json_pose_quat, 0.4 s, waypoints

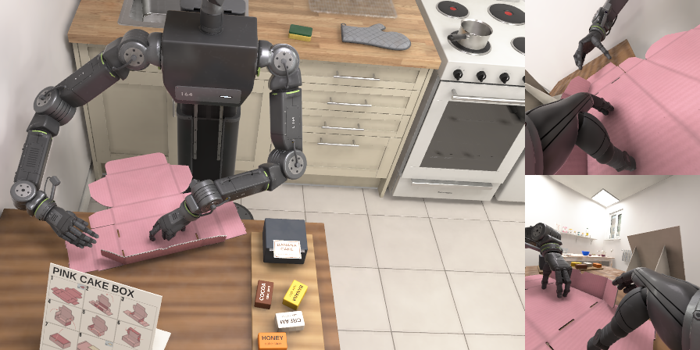R 465 -310 885, -6 73 -68, 79 45 42, 81, tips 13 -11 103, 19 88 104, 3 90 105, -11 91 102, -24 88 86. L 421 -95 834, -12 -8 -99, -37 93 -3, 79, tips 13 5 104, 20 -86 105, 5 -87 105, -8 -34 56, -18 -32 50. Base. Camera 1424 28 2148, -69 9 -72, 2 99 10
{"right": {"position": [0.465, -0.310, 0.885], "rotation": [0.203, -0.392, -0.827, -0.348], "gripper": 0.081, "thumb": [0.013, -0.011, 0.103], "index": [0.019, 0.088, 0.104], "middle": [0.003, 0.090, 0.105], "ring": [-0.011, 0.091, 0.102], "little": [-0.024, 0.088, 0.086]}, "left": {"position": [0.421, -0.095, 0.834], "rotation": [0.064, 0.187, -0.980, 0.026], "gripper": 0.079, "thumb": [0.013, 0.005, 0.104], "index": [0.020, -0.086, 0.105], "middle": [0.005, -0.087, 0.105], "ring": [-0.008, -0.034, 0.056], "little": [-0.018, -0.032, 0.050]}, "base": [0.000, 0.000, 0.000]}

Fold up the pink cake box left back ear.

{"right": {"position": [0.367, -0.315, 0.879], "rotation": [0.155, -0.318, -0.825, -0.440], "thumb": [0.013, -0.010, 0.103], "index": [0.018, 0.089, 0.104], "middle": [0.003, 0.089, 0.105], "little": [-0.024, 0.088, 0.085]}, "left": {"position": [0.420, -0.094, 0.827], "rotation": [0.068, 0.189, -0.979, 0.016], "gripper": 0.078, "thumb": [0.013, 0.003, 0.105], "index": [0.020, -0.085, 0.105], "middle": [0.003, -0.089, 0.106]}}
